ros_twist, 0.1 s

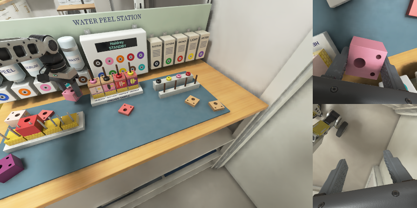R 241 -331 254, 0 0 -100, 76 -65 0, 64. L 590 345 71, 0 0 -100, 26 97 0, 52. Base. Head -3 45. Camera 122 -5 446, 71 -4 -71, -6 -100 0

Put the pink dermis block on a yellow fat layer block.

right_twist: {linear: {x: 0.000, y: 0.000, z: 0.000}, angular: {x: 0.00, y: 0.00, z: 0.00}}
right_gripper: {position: 0.064}
left_twist: {linear: {x: -0.091, y: 0.019, z: 0.216}, angular: {x: -0.06, y: -0.04, z: 1.37}}
left_gripper: {position: 0.042}
cmd_vel: {linear: {x: 0.000, y: 0.000}, angular: {z: 0.00}}
head: {pan: 0.00, tilt: 0.00}
